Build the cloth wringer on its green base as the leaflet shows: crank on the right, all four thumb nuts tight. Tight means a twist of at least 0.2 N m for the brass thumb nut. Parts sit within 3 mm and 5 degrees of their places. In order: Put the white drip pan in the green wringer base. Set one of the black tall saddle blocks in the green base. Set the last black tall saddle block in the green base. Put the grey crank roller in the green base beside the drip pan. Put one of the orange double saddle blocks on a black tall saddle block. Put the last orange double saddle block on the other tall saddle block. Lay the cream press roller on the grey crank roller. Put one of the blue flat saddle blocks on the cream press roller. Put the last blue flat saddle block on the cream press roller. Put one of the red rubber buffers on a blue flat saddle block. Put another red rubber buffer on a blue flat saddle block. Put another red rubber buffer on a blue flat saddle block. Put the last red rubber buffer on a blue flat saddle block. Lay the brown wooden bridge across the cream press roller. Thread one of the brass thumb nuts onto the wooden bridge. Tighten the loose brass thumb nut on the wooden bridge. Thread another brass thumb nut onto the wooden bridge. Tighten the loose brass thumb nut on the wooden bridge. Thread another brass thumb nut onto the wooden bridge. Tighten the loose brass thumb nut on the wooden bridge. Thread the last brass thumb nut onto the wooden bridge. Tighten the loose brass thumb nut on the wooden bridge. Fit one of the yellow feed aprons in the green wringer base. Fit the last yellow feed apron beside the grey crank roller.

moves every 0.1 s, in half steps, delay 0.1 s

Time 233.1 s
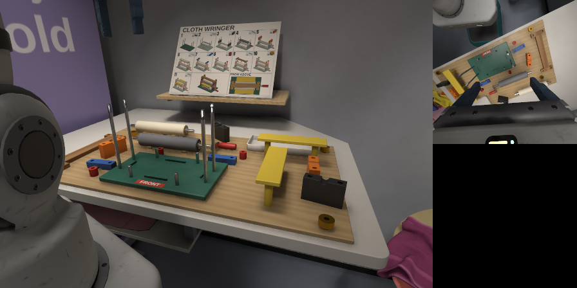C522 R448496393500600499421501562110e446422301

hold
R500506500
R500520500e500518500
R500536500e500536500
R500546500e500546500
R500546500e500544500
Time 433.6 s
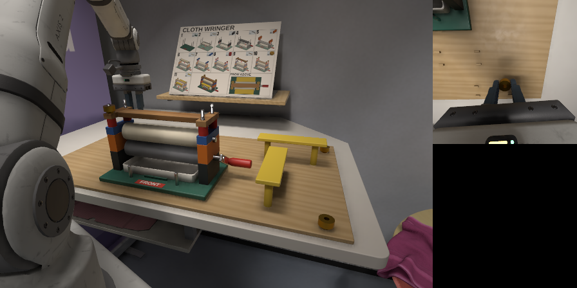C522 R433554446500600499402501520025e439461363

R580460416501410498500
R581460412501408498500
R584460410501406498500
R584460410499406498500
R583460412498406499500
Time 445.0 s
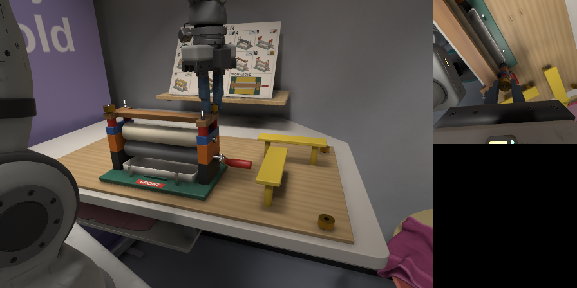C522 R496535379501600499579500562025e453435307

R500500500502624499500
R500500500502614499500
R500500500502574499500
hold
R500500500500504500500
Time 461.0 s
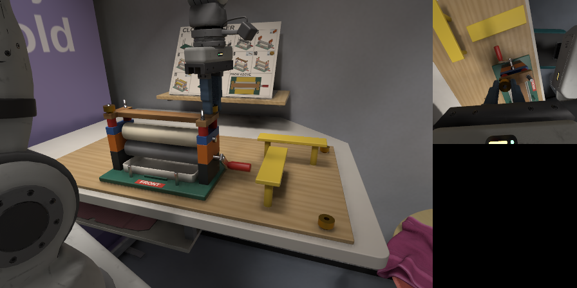C522 R496536378501600499447499415024e453435307

R500500500502622499500
R500500500502622499500
R500500500502622501500
R500500500500622500500
R500500500500622500500
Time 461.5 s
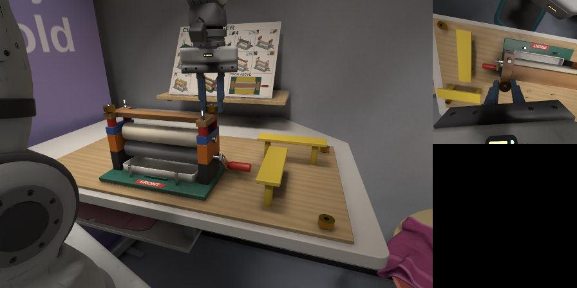C522 R496536378501600499402501520024e453435307

R500500500502622501500
R500500500502622501500
R500500500502622501500
R500500500502622501500
R500500500502622499500
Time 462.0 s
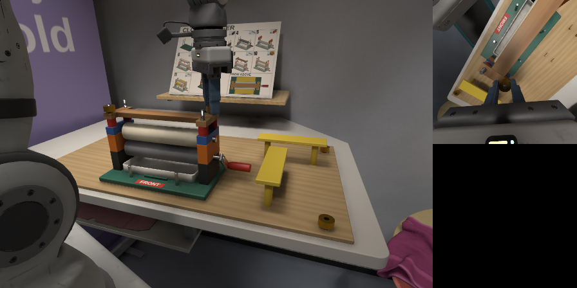C522 R496536378501600499474501597024e453435307

R500500500502622499500
R500500500502622499500
R500500500502620501500
R500500500502602501500
R500500500502576501500
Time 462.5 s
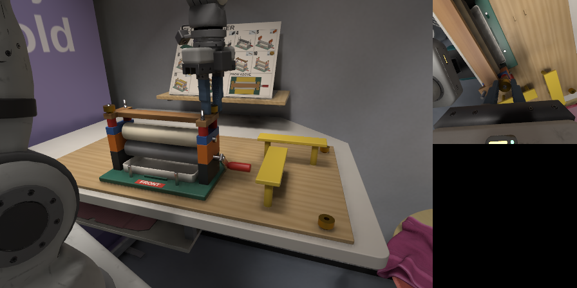C522 R496536379501600499574500568025e453435307

R500500500502542499500
R500500500501518498500
hold
hold
R500500500500524500500
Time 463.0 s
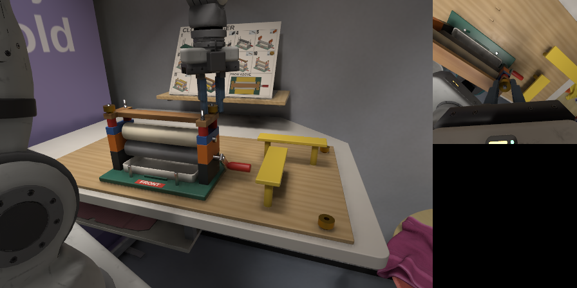C522 R496536379501600499593499537025e453435307

R500500500500544500500
R500500500500534500500
R500498500502514501500
hold
hold
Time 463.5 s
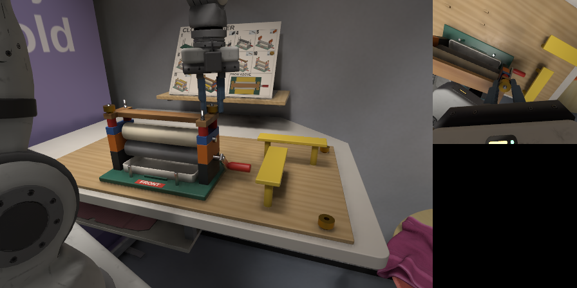C522 R496536379501600499598499517025e453435307

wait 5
R500498500500500500514
R500498500500500500509
hold
hold
hold
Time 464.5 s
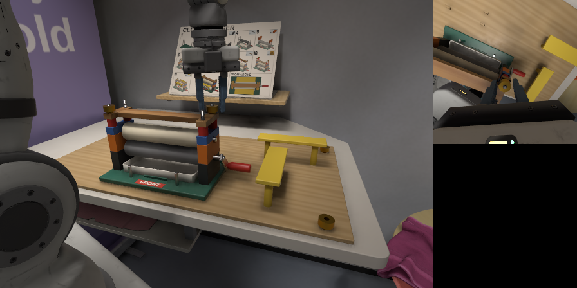C522 R496536379501600499599499517034e453435307

hold
R501492498
R501480498
R501462498
R501448498
R506454493500492500505
R516478486500482500500
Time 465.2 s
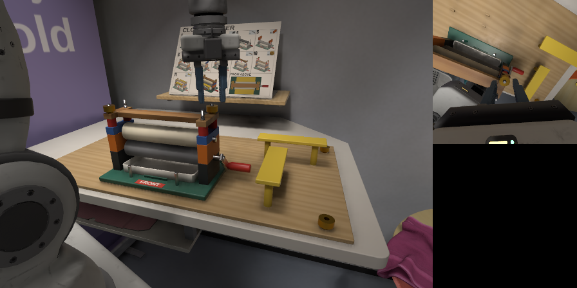C522 R496528378501600500599499517034e451435304

R529506475500470500500
R541526461501456498500
R556540446501440498500
R569550435501426498500
R577558427498416499500
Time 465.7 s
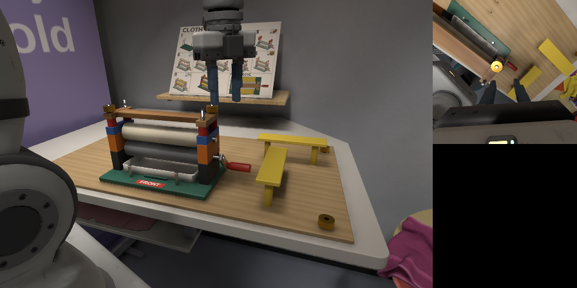C522 R504530370501600500588499548039e452435302

R580560424498412499500
R581562422500410500500
R581562422501410498500
R578560423499414498500
R575556429499418498500
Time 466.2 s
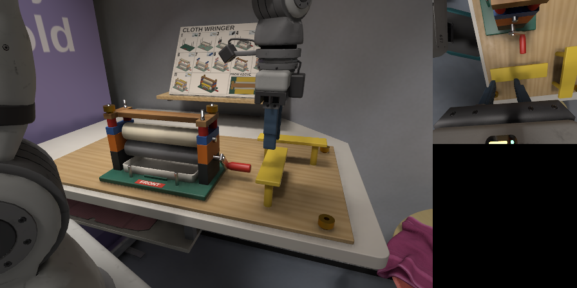C522 R525546350499600502528499596039e461436305

R567552435498426499500
R558546443498436499500
R547540455498448499500
R535540468499462498500
R522538481499476498500
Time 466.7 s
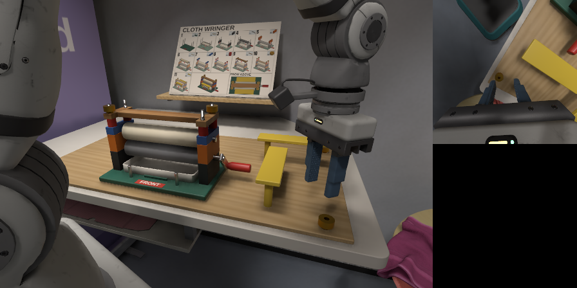C522 R541559335498600501466498594039e477440307

R508530492
R503520497
R500508500500500500500
R500502500
hold
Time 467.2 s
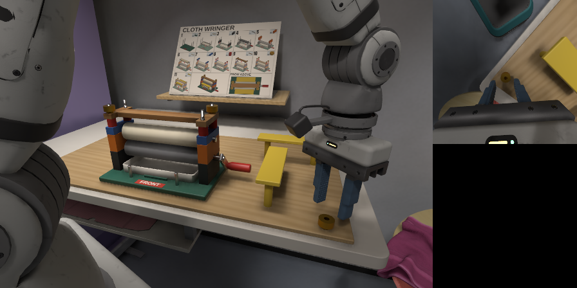C522 R544566332498600501456499590039e482442308

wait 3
R498510499
R496520501
R496530501500498500500
R496534499
R498530499
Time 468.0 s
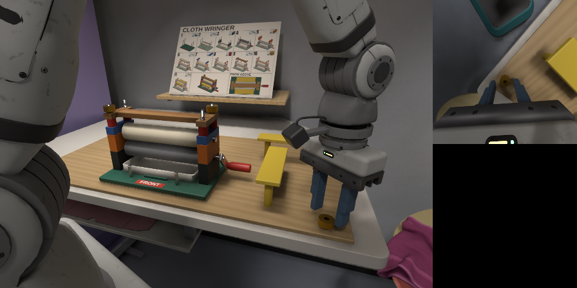C522 R543571332499600501456499590039e484443309

R500520500
R500510500
hold
hold
R500498500500500500475
hold
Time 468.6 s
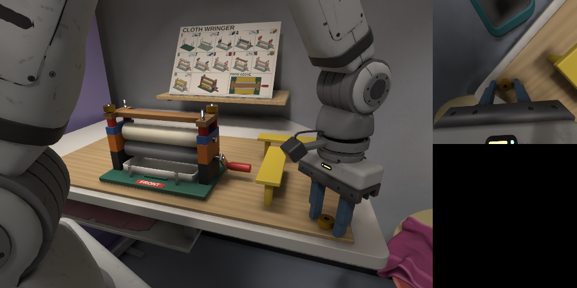C522 R543574332498600501456499590039e488444310

R500500500
hold
hold
hold
R500498500
R500490500
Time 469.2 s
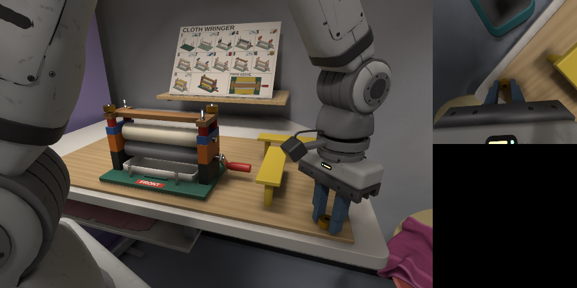C522 R543574332498600501456499590024e487444310

R500478500
R498460499
R500444500
R500440500
R500448500
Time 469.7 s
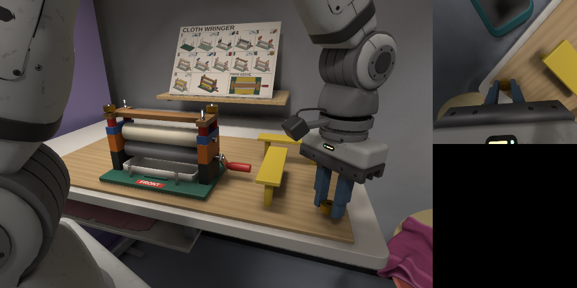C522 R543565332499600501456499590024e482442308

R500464500
R500478500
R500490500
R500496500
hold
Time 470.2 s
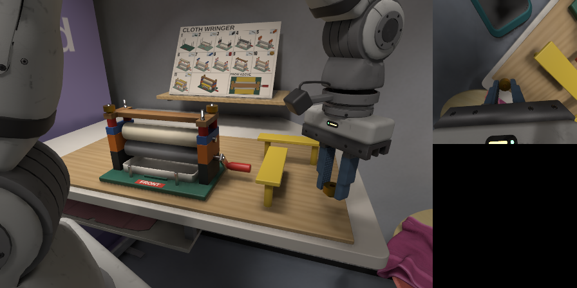C522 R543558332499600501456499590024e477440306

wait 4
R500502500
hold
hold
hold
R493494504500492500500
R485488510500482500500
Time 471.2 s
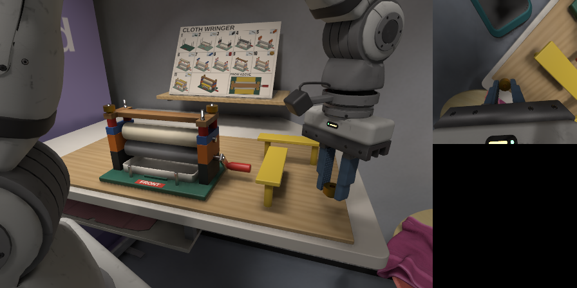C522 R543558332498600501456499590024e477440306

R470480519500466500500
R457470528500452500500
R440458540501432498500
R426450547500416500500
R418446553500406500500
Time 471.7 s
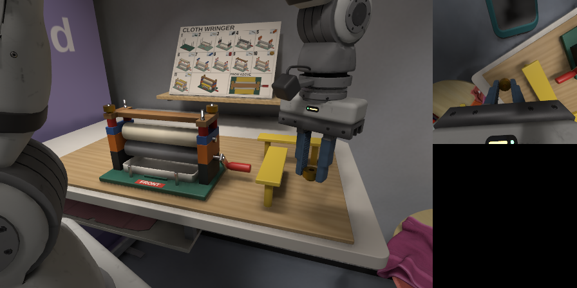C522 R534552338499600500426499568024e468437305

R415444556502402501500
R412442558502400501500
R413442556499400502500
R415444554499404502500
R420448551501410502500
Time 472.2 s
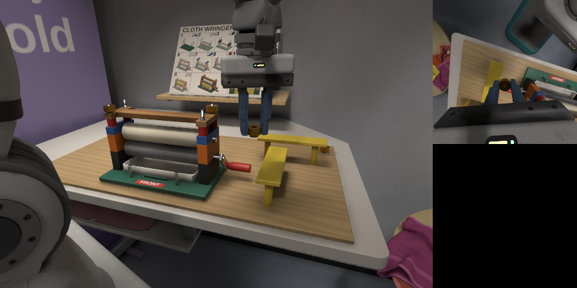C522 R512538352500600499401500486024e451434299

R430454546501420502500
R440460540501430502500
R452468533501444502500
R462474525502456501500
R475482516500472500500
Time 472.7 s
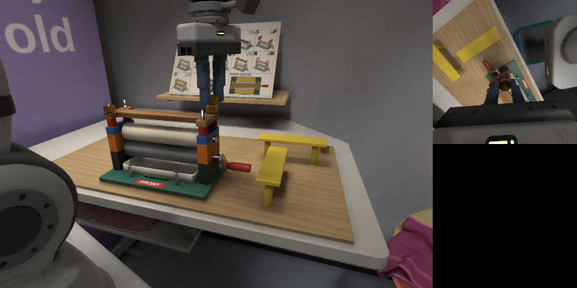C522 R495526363499600499432499426024e445434293

R485490510500482500500
hold
R498498501
R500498500
hold
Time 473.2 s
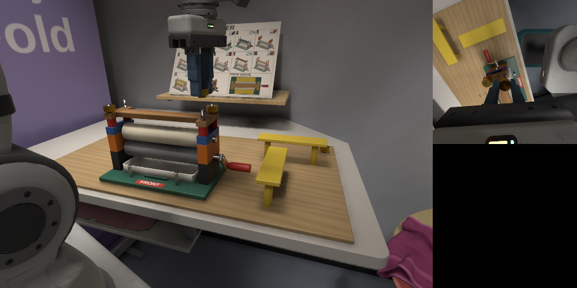C522 R491524366499600499445499417024e444434292

hold
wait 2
R500510500
R500518500498500501500
R498524499
R498522499498500499500
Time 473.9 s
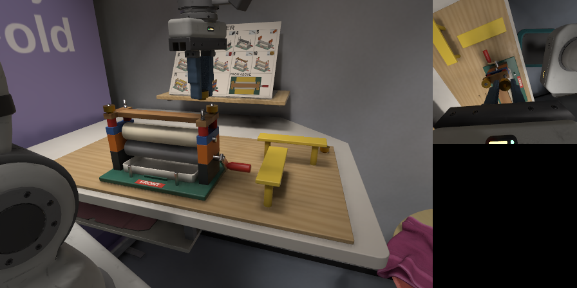C522 R491526366499600499444498417024e445434293

R500520500
R500518500
R500520500
R500520500
R500518500
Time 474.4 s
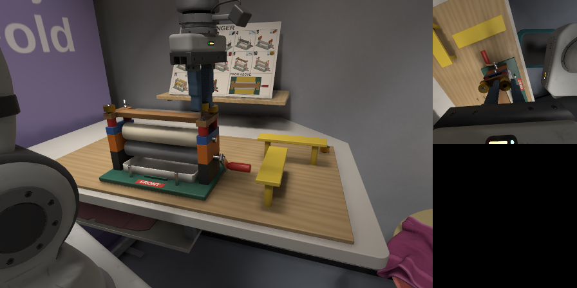C522 R491531366499600498444498417024e446434295

R500514500500508500500
R500508500498550499500
R501504502498594499500
R501504502498618499500
R502504501499624498500
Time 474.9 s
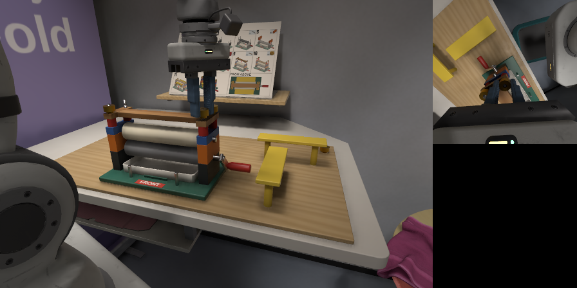C522 R491534366499600498420498440024e447434296

R502504501499626498500
R502504501499624498500
R502504501499624498500
R502504501499624498500
R502502501499626498500
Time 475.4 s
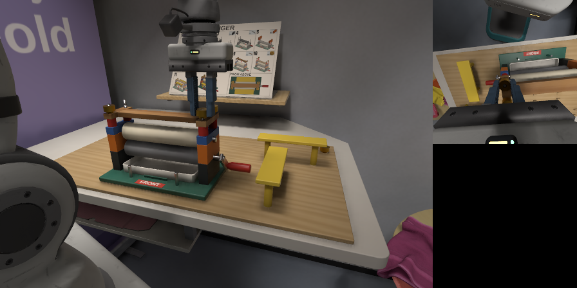C522 R491534366499600498411500546024e447434297

R502502501499626498500
R502502501499624498500
R502502501499624498500
R502502501499624498500
R502502501499626498500
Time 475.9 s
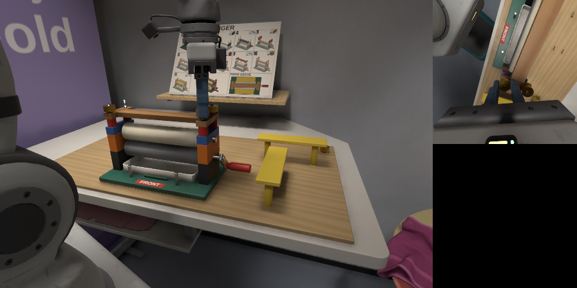C522 R491534366499600498503502600024e447434296

R502502501499626498500
R502502501499624498500
R502502501499624498500
R502502501499624498500
R502502501499624498500
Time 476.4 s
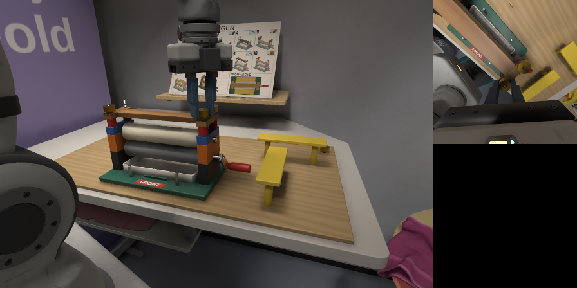C522 R491534366499600498591502541024e447434296

R502502501499616498500
R502502501499576498500
hold
hold
R502502499500502500500
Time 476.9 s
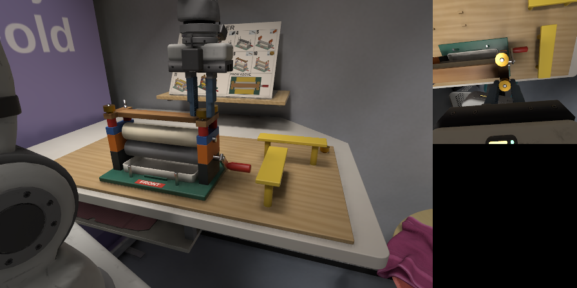C522 R491534366498600498594501465024e447434296

hold
hold
R502502501498498499514
R502502501500488500508
R501500502500446500500
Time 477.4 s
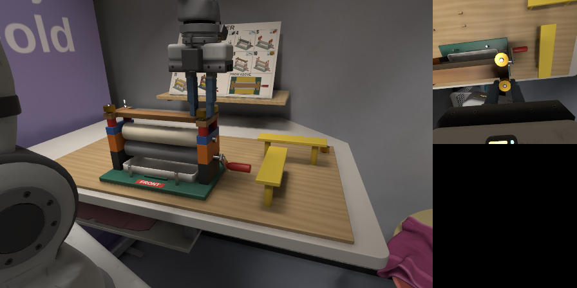C522 R491534366498600498594501465024e447434296

R502500501500404500500
R500500500502382501500
R500500500501378502500
R500500500501378502500
R500500500501378502500
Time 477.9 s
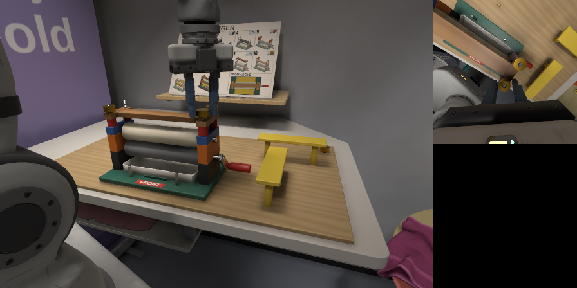C522 R491534366499600498590502543032e447434296

R500500500501378502500
R500500500500378500500
R500500500500378500500
R500498500501378502500
R500498500501378502500
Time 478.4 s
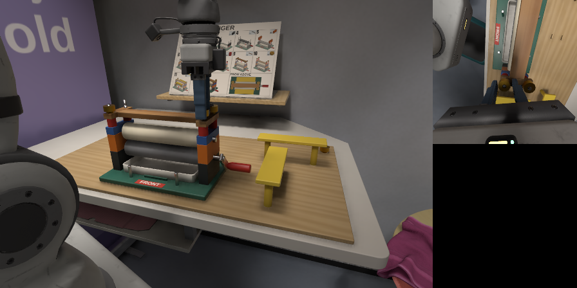C522 R491535366499600498513502599032e447434296

R500500500501378502500
R500500500499376502500
R500500500499376502500
R500500500502378501500
R501500498502378501500
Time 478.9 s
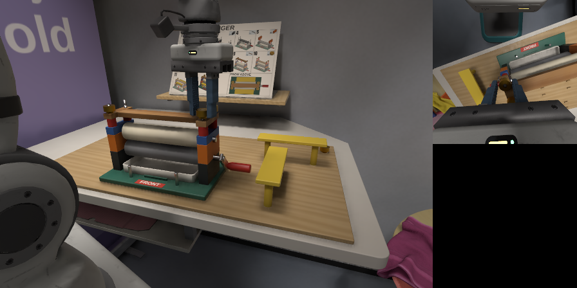C522 R491534366499600497411500546032e447434297

R501500498501378502500
R500500500499378502500
R500500500501378502500
R500500500502378501500
R500500500502378501500
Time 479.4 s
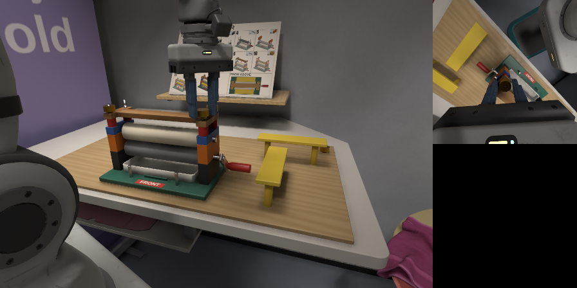C522 R491534366498600498419497441032e447434297

R500500500500378500500
R500500500499378502500
R500500500501378502500
R500498500501378502500
R500498500502384501484
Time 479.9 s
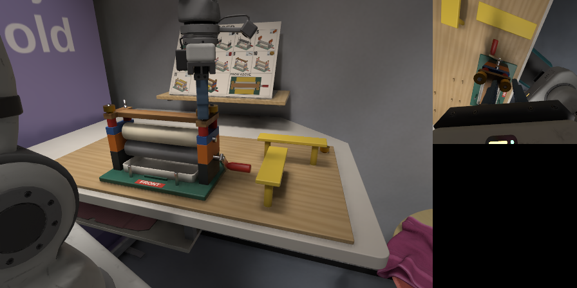C522 R491535366499600498517498401032e447434297

R500500500502422501500
R500500500500472500500
R500500500500540500500
R500500500498594499500
R500500500498620499500
